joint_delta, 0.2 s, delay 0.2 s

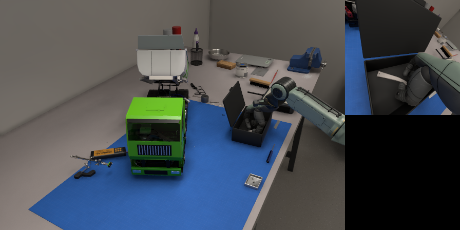R joints 62 15 94 -9 -78 29, 352 -518 8, 12 11 -99, 1 -99 -11, 11, tips 22 36 129, 23 80 131, 8 52 89, -13 48 80. Torso joints 693. Camera 939 462 720, -21 -84 -49, -97 25 -2

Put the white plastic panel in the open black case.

R500511542502447492498t500500500i500496500m500500500r500500500
